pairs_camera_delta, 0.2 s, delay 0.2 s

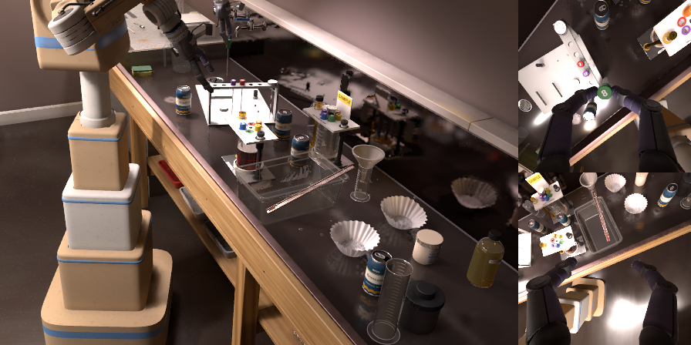R -136 -260 1566, 48 64 60, 5 66 -75, 84, tips 0 -51 146, 0 50 146. L -120 -511 2197, 14 87 47, -22 49 -85, 16, tips 0 17 145, 0 -16 146. Base. Camera 1059, 7 -86 -50

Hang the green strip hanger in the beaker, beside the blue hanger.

R: position x=+0 y=+0 z=+0 rotation rx=+0.1 ry=+0.0 rz=+0.1 grip=+1 thumb thumb_x=+0 thumb_y=+0 thumb_z=+0 index index_x=+0 index_y=+0 index_z=+0 | L: position x=+4 y=+8 z=-17 rotation rx=-0.3 ry=-0.3 rz=-0.3 grip=-15 thumb thumb_x=+0 thumb_y=-15 thumb_z=-6 index index_x=+0 index_y=+25 index_z=-12
